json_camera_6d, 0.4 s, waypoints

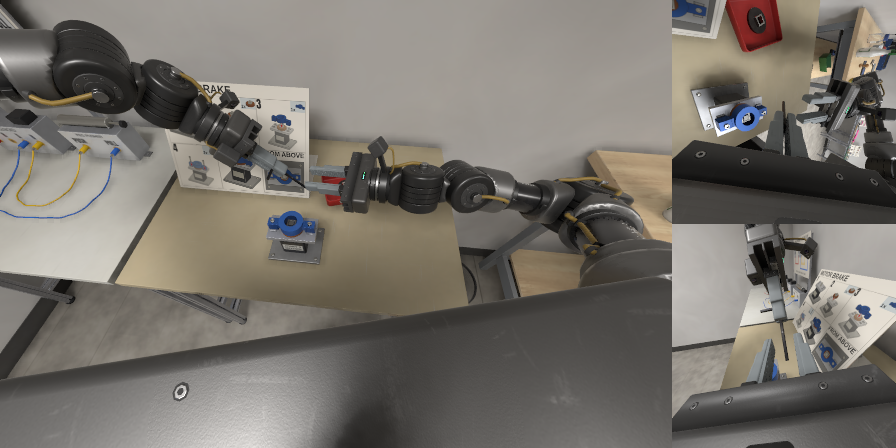R -45 -94 492, -95 -14 27, 24 -90 36, 28. L -117 -112 490, 72 42 56, 66 -12 -74, 5. Base. Head -8 59. Camera 1467, 0 -51 -86
{"right": {"position": [-0.045, -0.094, 0.492], "rotation": [-0.196, -0.409, -0.891, 0.237, -0.902, 0.362], "gripper": 0.028}, "left": {"position": [-0.117, -0.112, 0.490], "rotation": [0.240, -0.901, 0.362, 0.656, -0.124, -0.744], "gripper": 0.005}, "base": [0.000, 0.000, 0.000], "head": [-0.146, 1.030]}

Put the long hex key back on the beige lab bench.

{"right": {"position": [-0.061, -0.092, 0.501], "rotation": [-0.205, -0.418, -0.885, 0.246, -0.897, 0.367], "gripper": 0.022}, "left": {"position": [-0.116, -0.112, 0.490], "rotation": [0.241, -0.901, 0.361, 0.656, -0.123, -0.745], "gripper": 0.000}, "base": [0.000, 0.000, 0.000], "head": [-0.146, 1.030]}
